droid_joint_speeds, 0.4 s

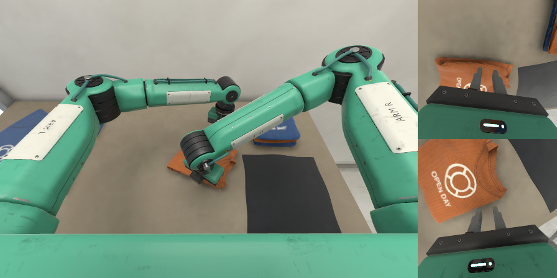R joints 94 11 -110 123 -103 79 -31, 376 7 876, 12 -8 -99, -56 -83 0, 26. L joints 83 8 -97 80 92 -85 -131, 564 -52 866, -14 4 -99, -40 -92 2, 24. Torso joints 624. Base. Head 0 52. Camera 131 0 1408, 61 0 -79, 0 -100 0

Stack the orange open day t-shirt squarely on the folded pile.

[0.05, -0.15, 0.17, -0.13, 0.24, 0.19, 0.59, 0.69, 0.05, 0.13, 0.13, -0.08, 0.15, -0.06, -0.32, 0.70, -0.001, 0.000, 0.000, 0.000, 0.00, 0.00]
